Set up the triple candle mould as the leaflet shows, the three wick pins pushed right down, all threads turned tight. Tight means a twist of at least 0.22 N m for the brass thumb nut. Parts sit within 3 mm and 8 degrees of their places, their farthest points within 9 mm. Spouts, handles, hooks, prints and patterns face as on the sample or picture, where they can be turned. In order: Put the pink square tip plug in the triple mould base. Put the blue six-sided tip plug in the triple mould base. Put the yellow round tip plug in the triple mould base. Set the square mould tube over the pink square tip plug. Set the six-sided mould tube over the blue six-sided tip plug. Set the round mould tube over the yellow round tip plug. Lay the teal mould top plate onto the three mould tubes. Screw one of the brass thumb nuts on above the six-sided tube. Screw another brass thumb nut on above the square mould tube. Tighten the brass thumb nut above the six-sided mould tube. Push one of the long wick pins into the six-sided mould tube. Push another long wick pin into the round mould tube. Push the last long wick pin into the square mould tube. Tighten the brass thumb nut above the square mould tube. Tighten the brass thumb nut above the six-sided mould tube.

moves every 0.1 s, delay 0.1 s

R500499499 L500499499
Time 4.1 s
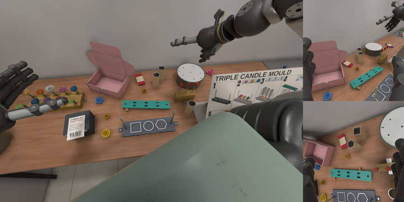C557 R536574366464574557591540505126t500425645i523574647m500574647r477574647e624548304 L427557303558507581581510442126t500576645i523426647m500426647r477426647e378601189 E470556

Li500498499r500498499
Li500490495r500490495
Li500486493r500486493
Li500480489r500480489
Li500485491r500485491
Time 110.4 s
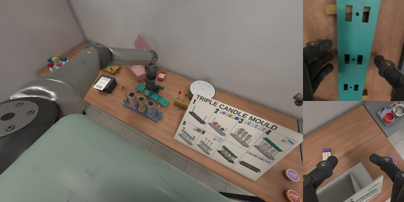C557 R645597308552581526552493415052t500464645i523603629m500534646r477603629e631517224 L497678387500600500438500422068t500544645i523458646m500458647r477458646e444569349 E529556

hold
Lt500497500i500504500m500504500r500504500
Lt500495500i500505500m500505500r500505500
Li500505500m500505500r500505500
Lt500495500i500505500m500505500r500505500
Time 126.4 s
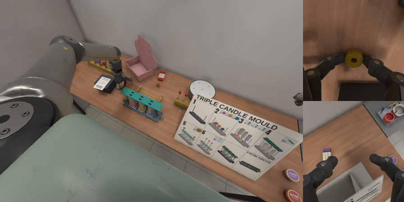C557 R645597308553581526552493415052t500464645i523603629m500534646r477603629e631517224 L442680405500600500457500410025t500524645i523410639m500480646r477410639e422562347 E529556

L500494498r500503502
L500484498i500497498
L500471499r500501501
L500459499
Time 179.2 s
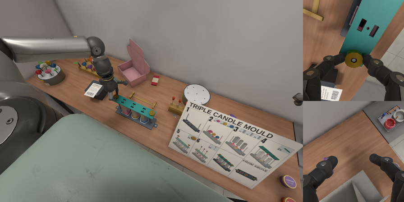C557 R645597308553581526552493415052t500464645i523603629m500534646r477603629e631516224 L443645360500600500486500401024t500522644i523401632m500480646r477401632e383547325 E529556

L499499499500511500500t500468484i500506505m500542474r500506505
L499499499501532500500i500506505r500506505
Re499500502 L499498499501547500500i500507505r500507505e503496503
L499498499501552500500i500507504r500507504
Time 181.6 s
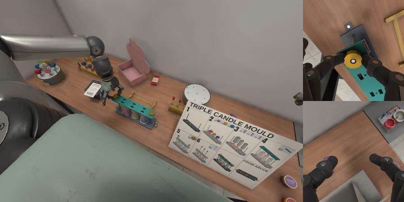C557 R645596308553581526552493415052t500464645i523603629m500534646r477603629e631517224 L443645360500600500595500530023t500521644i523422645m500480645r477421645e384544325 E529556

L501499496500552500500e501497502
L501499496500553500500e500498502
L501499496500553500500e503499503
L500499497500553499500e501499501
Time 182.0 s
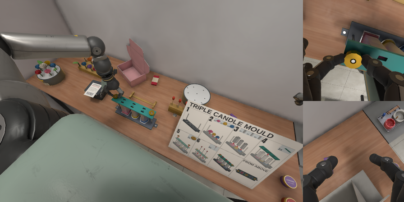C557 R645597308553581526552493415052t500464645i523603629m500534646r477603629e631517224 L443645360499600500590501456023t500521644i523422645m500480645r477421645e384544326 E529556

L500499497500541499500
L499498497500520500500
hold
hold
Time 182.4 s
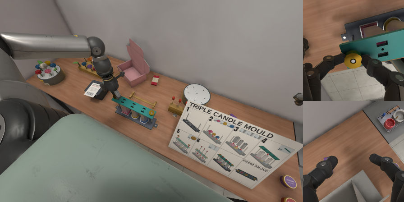C557 R645597308553581526552493415052t500464645i523603629m500534646r477603629e631517224 L443645360500600500567500426023t500521644i523422645m500480645r477421645e384544326 E529556

L499499497t500477490m500534483r500501500
Lt500492497m500513496
Lt500501500m500500501r500499500
Lm500500499r500499500
Lt500501500m500500499
hold
Lt500502500m500499500
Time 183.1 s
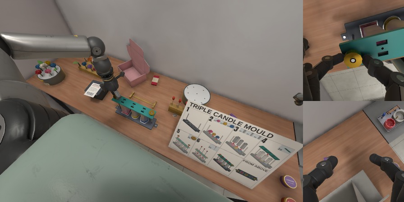C557 R645597308553581526552493415052t500464645i523603629m500534646r477603629e631517224 L443645360500600500567500426029t500524644i523422645m500477646r477421645e384544326 E529556

Lt500507500i500492496m500494500r500492496
Lt500509500i500486492m500493500r500486492
Lt500506500i500486492r500483489
Li500487491m500498500r500485489
Li500488491m500500501r500490492
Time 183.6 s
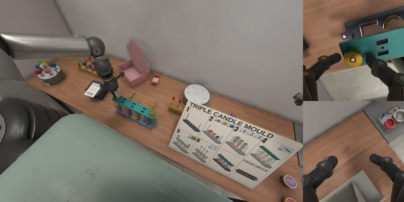C557 R645597308553581526552493415052t500464645i523603629m500534646r477603629e631517224 L443645359500600500567500426042t500531645i523409638m500471646r477407637e384544326 E529556

L500499499500497500500i500491493r500493495
L500499499500478500500i500494495
L500499499500457500500
L500499499500447500500
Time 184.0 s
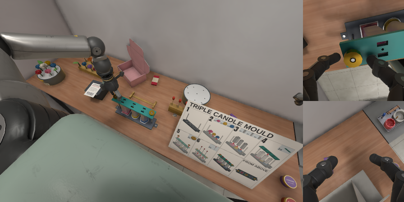C557 R645597308553581526552493415052t500464645i523603629m500534646r477603629e631517224 L443645359500600500582500442042t500531645i523399630m500471647r477398630e384544326 E529556

L500498499500446500500r500498498
Re500500501 L500499499500447500500e502498502
L500499499500445500500
L500499499500446500500
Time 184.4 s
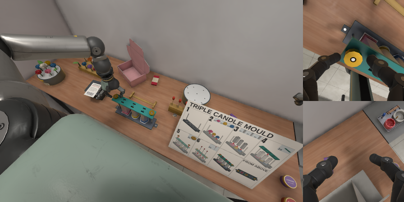C557 R645597308553581526552493415052t500464645i523603629m500534646r477603629e631517224 L443645360500600500598500518042t500531645i523398629m500471647r477399631e384544326 E529556

L500499499499446500500
L500499499499446500500
L500499499500446500500
Re499500502 L500499498500445500500e502498502
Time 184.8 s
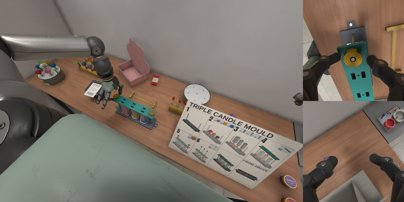C557 R645597308553581526552493415052t500464645i523603629m500534646r477603629e631517224 L443645360500600500555500584042t500531645i523398629m500471647r477399631e384545325 E529556

L500499499500446500500
L500498500500446500500
L499499499499446500500
L500499499499445500500
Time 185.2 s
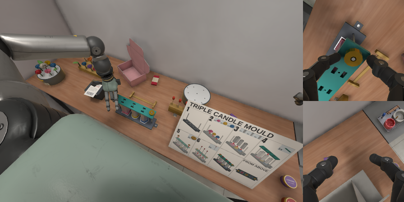C557 R645596308553581526552493415052t500464645i523603629m500534646r477603629e631516224 L443644360500600501477499597042t500531645i523398629m500471647r477399631e384545325 E529556

L500499498499446500500
L500499499500446500500
L499499499500447500500e501499502
L500499499500445500500
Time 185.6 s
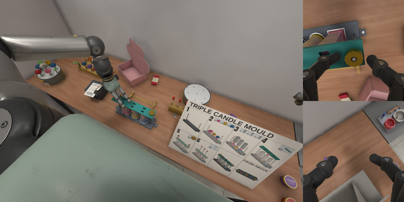C557 R645596308553581526552493415052t500464645i523603629m500534646r477603629e631516224 L443645360500600500414500552042t500531645i523398629m500471647r477399631e384545325 E529556

L500499499499445500500
L500500498499446500500
L500499499500447500500
Re499500502 L499499499500447500500e502498502
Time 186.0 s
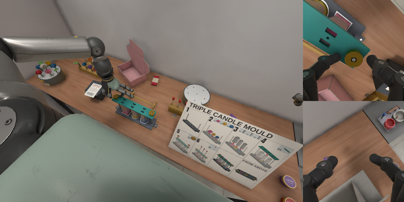C557 R645597308553581526552493415052t500464645i523603629m500534646r477603629e631517225 L443646359500600500404500473042t500531645i523398629m500471647r477399631e384547325 E529556

L500498499500446500500
L500498499500446500500
L500499498499449500500
L500499499500469500500
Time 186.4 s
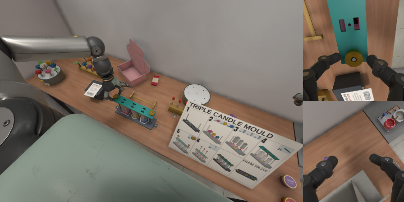C557 R645597308553581526552493415052t500464645i523603629m500534646r477603629e631516225 L443645360500600500452500412042t500531645i523398629m500471647r477399631e383546325 E529556

L500499499500489500500
L500499499500498500500
hold
hold
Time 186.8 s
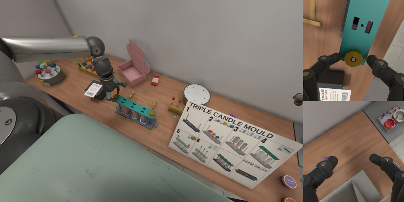C557 R645597308553581526552493415052t500464645i523603629m500534646r477603629e631516225 L443645360500600500470500405042t500531645i523398629m500471647r477399631e384546325 E529556

L500500499t500499501m500502500r500498498
L500501499t500496501m500505500
Lt500496500m500505500
Lt500495500m500505500
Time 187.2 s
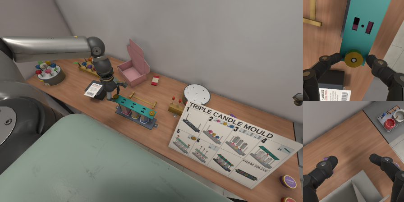C557 R645597308553581526552493415052t500464645i523603629m500534646r477603629e631516225 L443645360500600500469500405036t500529645i523398629m500475647r477400631e384547325 E529556

Lt500494500m500505500
Lm500505500
Lt500495500m500505500
Lt500496499m500506498
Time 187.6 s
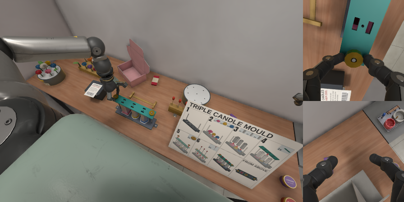C557 R645597308553581526552493415052t500464645i523603629m500534646r477603629e631516225 L443645360500600500469500405028t500524645i523398629m500479647r477400631e384547325 E529556

Lt500484494i500504503m500524490r500500499
L500499499500508500500t500474488i500506505m500539479r500503502
L500499498500529500500t500469484i500506505m500544472r500506505
L500499498501546500500i500506505r500505504
Re499500502 L500499499501552500500t500469485i500506505m500544473r500504503e502497502
